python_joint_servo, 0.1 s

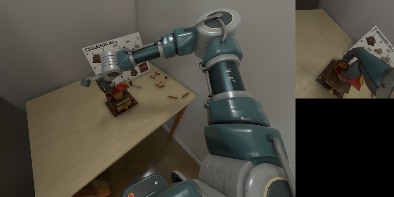R joints 110 31 -115 106 70 -49 61, 567 7 143, 0 -1 -100, 91 42 0, 26, tips 10 27 124, 24 68 125, 6 67 126, -10 42 56, -22 42 51. Torso joints 677. Base. Camera 125 -33 554, 58 -25 -77, -40 -92 0
arm.servo_j([1.924, 0.542, -2.010, 1.843, 1.216, -0.855, 1.061])
arm.gripper.move(0.026)
arm.move_thumb(0.010, 0.027, 0.124)
arm.move_index(0.024, 0.068, 0.125)
arm.move_middle(0.006, 0.067, 0.126)
arm.move_ring(-0.010, 0.042, 0.056)
arm.move_little(-0.022, 0.042, 0.051)
torso.move(0.677)
base.move(0.000, 0.000, 0.000)

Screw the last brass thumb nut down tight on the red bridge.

arm.servo_j([1.896, 0.589, -1.991, 1.784, 1.442, -0.713, 0.569])
arm.gripper.move(0.037)
arm.move_thumb(0.014, 0.020, 0.124)
arm.move_index(0.024, 0.071, 0.125)
arm.move_middle(0.006, 0.075, 0.125)
arm.move_ring(-0.010, 0.040, 0.062)
arm.move_little(-0.021, 0.040, 0.056)
